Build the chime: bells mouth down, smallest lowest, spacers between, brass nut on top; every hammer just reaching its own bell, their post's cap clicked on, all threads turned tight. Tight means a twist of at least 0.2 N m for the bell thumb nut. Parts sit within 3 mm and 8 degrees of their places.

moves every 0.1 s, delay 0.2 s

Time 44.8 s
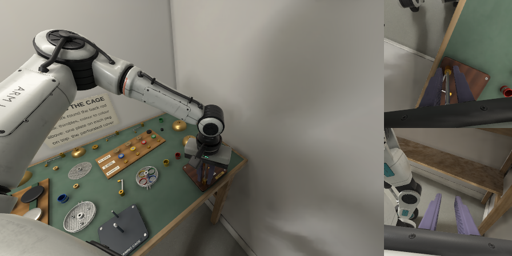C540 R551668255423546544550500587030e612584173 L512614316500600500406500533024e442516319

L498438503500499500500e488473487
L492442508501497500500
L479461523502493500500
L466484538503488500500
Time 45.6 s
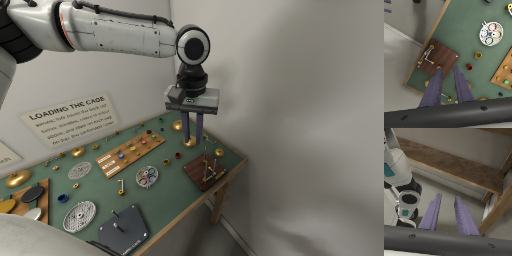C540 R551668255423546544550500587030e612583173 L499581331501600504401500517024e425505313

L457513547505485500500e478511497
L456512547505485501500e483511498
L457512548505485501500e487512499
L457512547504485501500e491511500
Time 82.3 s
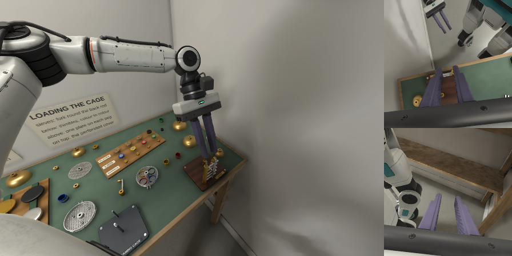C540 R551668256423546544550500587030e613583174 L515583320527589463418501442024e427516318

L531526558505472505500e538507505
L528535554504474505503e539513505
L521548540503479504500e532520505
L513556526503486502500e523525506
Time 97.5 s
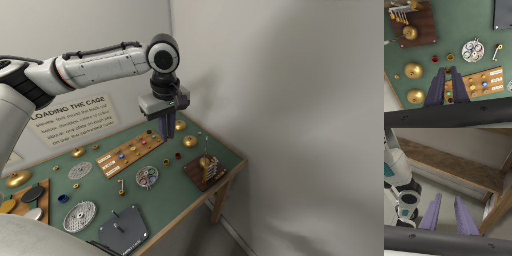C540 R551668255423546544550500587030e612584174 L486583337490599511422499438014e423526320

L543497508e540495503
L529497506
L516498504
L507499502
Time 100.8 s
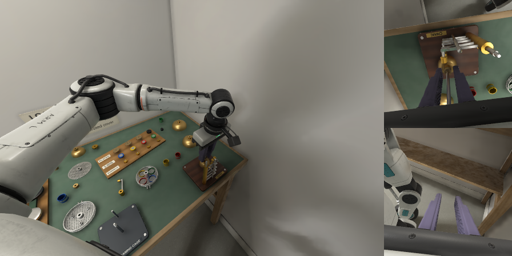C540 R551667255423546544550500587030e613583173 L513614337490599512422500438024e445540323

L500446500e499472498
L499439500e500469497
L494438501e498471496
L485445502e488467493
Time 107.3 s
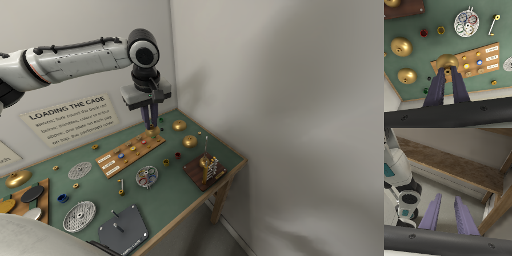C540 R551667255423546544550500587030e613583174 L466580348483596521422499438015e406525313

L562492495e556490510
L553492496e549491505
L542493497
L528496498
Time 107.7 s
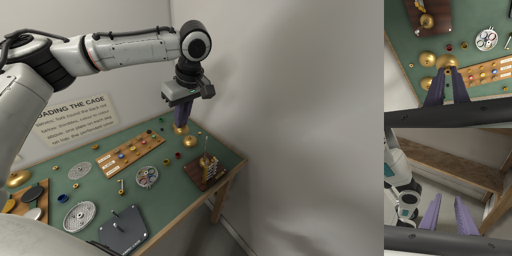C540 R551668255423546544549500587030e613583174 L493577346483596520422499438015e431520320

L516498499e515494498
L507499500
L502499500
hold
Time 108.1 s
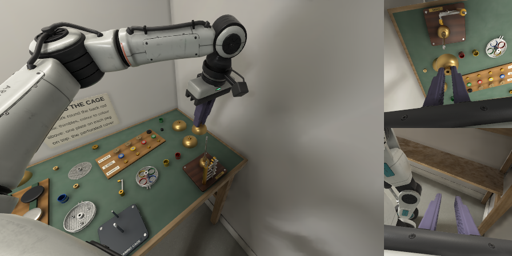C540 R551668255423546544549500587030e612583174 L507575345483596521421500438015e444517320

hold
L508499489
L515501479
L514510481
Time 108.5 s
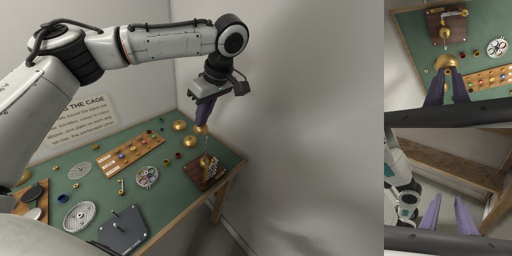C540 R551668255423546544550500587030e613583174 L508575345484596521422500438015e445517320

L508518489
L503515496
L500508499
L500507499
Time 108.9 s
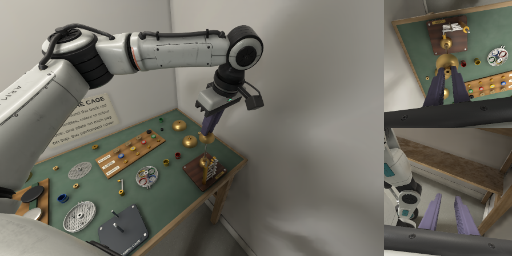C540 R551668255423546544550500587030e613583174 L513580338483596521421500438015e449518320

L500508500
L500506501
hold
hold
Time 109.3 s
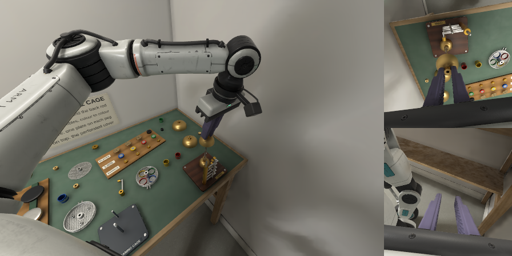C540 R551668255423546544550500587030e613583174 L513583338483596521421500438015e449520320

hold
L500516500
L500533500e499512503
L500543500
L500544500
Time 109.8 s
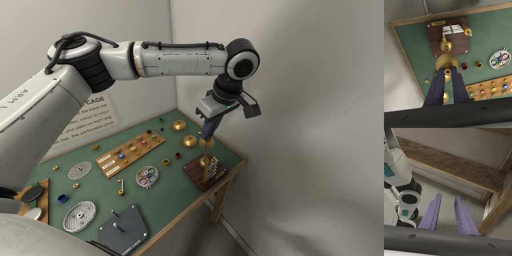C540 R551668256423546544550500587030e613583174 L513588338483596521421500438015e449523321

L500542500
L500535500
L500521500
L500508500500500500511
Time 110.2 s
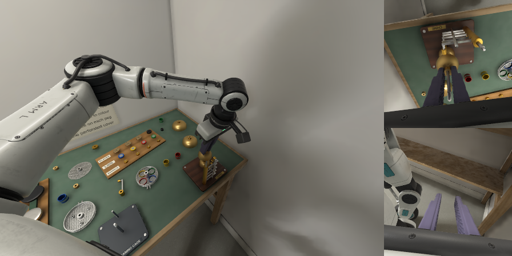C540 R551668255423546544550500587030e613583174 L513605338483596521421500438015e450530322

L500501500
hold
hold
hold
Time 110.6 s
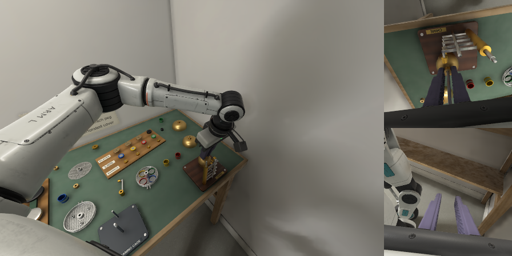C540 R551668255423546544550500587030e613583174 L513610338483596521421500438015e450533323

hold
L500497500
L500480500
L500460500e498476497
L500446499
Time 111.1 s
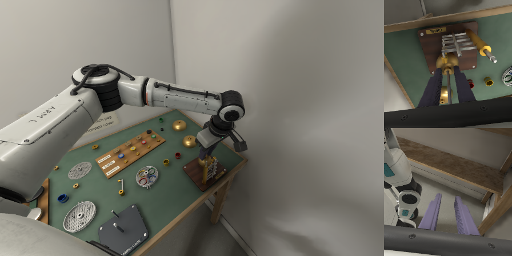C540 R551668255423546544550500587030e613583174 L513609338483596521421500438026e450532323

L498440499
L488444500500500500500
L474453500
L456477499499500500500
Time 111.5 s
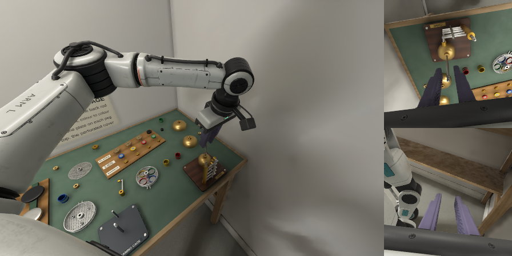C540 R551668255423546544550500587030e612584174 L513589338484596521421500438026e449522321

L443499499499500499497e442500495
L437510499499500499500
L436511498498499500500
L436512498498499500500
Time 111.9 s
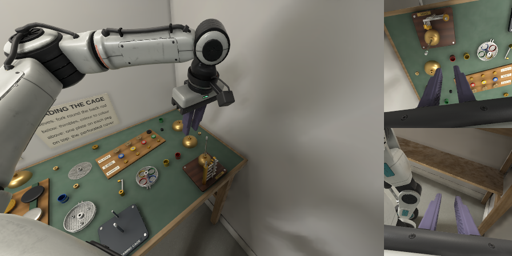C540 R551668255423546544550500587030e612584174 L492578337486597521421502439025e423519318

L436512498498500500500
L436511498
L437511498498500500500
L437511498
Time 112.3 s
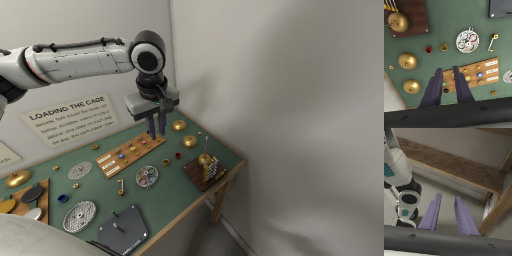C540 R551668255423546544550500587030e612584174 L464583336487597519421501438023e397527307

L437511498499499500500
L437511498499499500500
L437510499499500500500
L436510499499500500500
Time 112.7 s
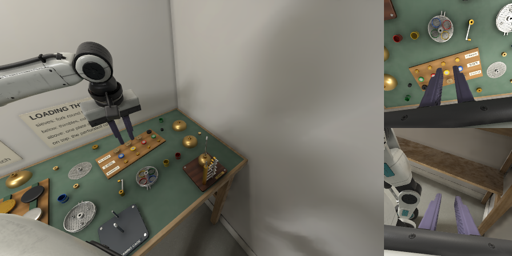C540 R551668255423546544550500587030e612584174 L440587336488598517421501438023e381534293

L436511499498500500500
L437511499e487516459
L437510498499500500500e490516462
L437510498e494513468
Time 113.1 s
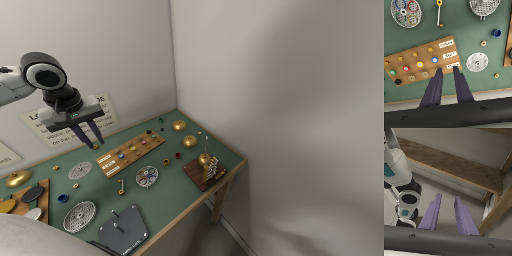C540 R551668255423546544550500587030e612584174 L412592335489598515421501438023e369541272

L437511498499500500500e496509473
L437511499499500500500e498508480
L438512499499500500500
L445521499
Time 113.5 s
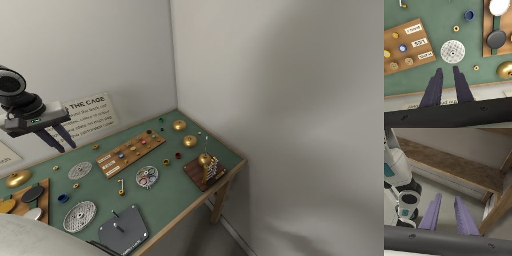C540 R551668255423546544550500587030e612583174 L380597334491599513421501438023e365548255

L455531500
L472533500500500501500
L489527501
L499515501
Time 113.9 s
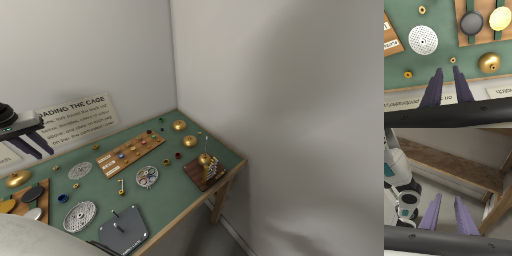C540 R551668255423546544550500587030e612584174 L360606334492599512421501438023e365549251

hold
hold
hold
L500513501500499500500
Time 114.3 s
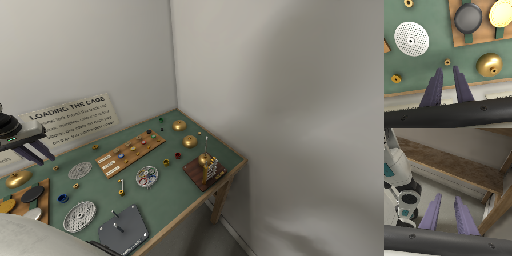C540 R551668255423546544550500587030e612584174 L357613334491599512421500438023e365548251

L500525501e500502503
L500529501e501505503
L500526501500500500500
L501516501
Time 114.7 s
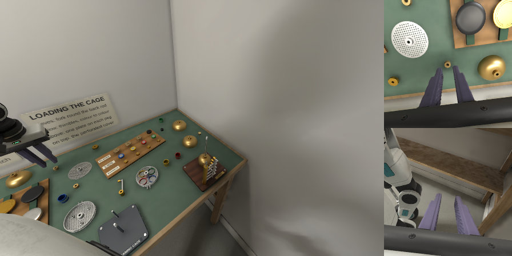C540 R551667255423546544550500587030e612583174 L357620334491599512422500438023e365549251

L500507499500500500477
L500501500
hold
hold
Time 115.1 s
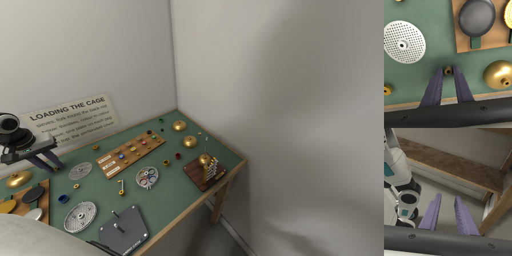C540 R551669255423546544550500587030e612584174 L357627334491599512422500438023e365550252

hold
hold
L500497500
L500481500
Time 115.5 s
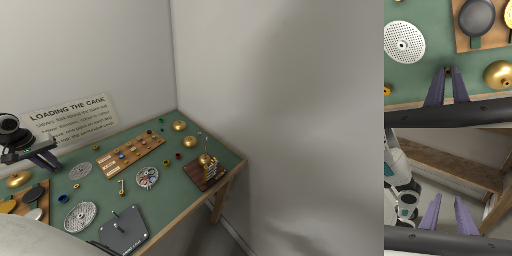C540 R551668255423546544550500587030e612584174 L357627334491599512422500438014e365550252

L502462500
L510449500
L521447501e500499506
L538457502e501500512
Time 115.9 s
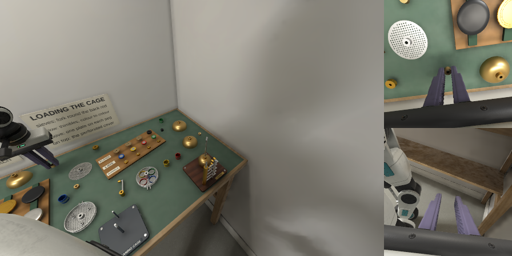C540 R551668255423546544550500587030e612584174 L357618334491599512422500438014e365549251

L552470502
L559481503
L562490503
L564493503499500499500
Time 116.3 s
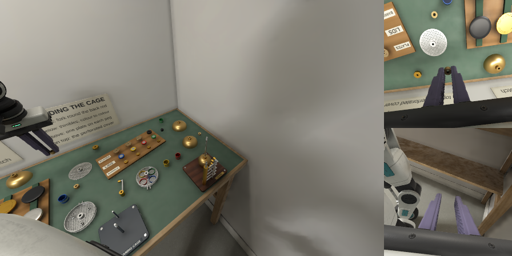C540 R551668255423546544550500587030e612584174 L376599335490599512422500437014e365548257

L564493503
L564492503
L564492503
L563492503
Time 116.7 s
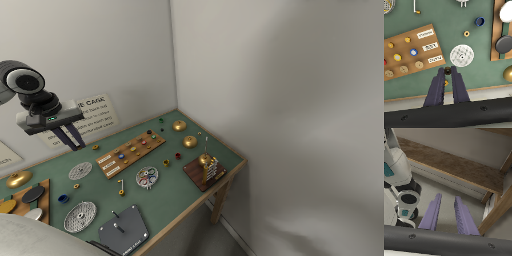C540 R551668255423546544550500587030e612584174 L400595336490599512422499437014e367544266

L563492503
L563492503
L563492503e533483544
L563493503e538481542
